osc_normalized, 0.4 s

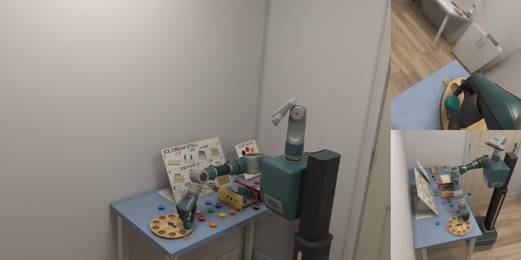R 347 310 33, -1 0 -100, -40 92 0, 19, tips 15 23 124, 15 69 126, 7 45 63, -10 42 56, -22 42 51. Base. Camera -871 1117 910, 79 -54 -28, -55 -83 4

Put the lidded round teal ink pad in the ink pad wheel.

[0.016, -0.235, 0.114, 0.048, -0.101, 0.090, 0.46, -0.001, -0.021, 0.000, 0.000, 0.037, 0.000, 0.000, -0.008, 0.043, 0.005, -0.014, 0.031, 0.001, -0.011, 0.024, 0.000, 0.000, 0.000]
